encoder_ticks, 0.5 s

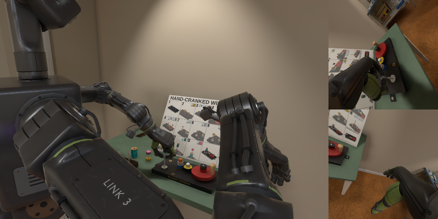R joints 40 76 -29 125 64 -79 42, 433 -332 967, -1 0 -100, 100 1 -1, 96, tips 15 -12 123, 21 106 124, 4 106 125, -13 107 122, -28 104 102. L joints 82 41 -98 124 42 -61 40, 433 69 862, 20 17 -97, -63 77 0, 1, tips 17 -34 107, 19 -56 108, 7 -44 67, -10 -41 60, -21 -40 54. Torso joints 380. Base. Camera 17 -589 1264, 52 82 -24, 85 -53 -1
2505,2911,1721,3473,2773,1154,2523,96,15,-12,123,21,106,124,4,106,125,-13,107,122,-28,104,102,2976,2518,934,3457,2527,1356,2499,1,17,-34,107,19,-56,108,7,-44,67,-10,-41,60,-21,-40,54,380,0,0,2048

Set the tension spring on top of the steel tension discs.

2505,2911,1721,3473,2773,1154,2523,96,15,-12,123,21,106,124,4,106,125,-13,107,122,-28,104,102,2965,2529,932,3446,2533,1394,2497,0,17,-36,106,19,-53,106,7,-44,67,-10,-41,59,-21,-41,54,381,0,0,2048
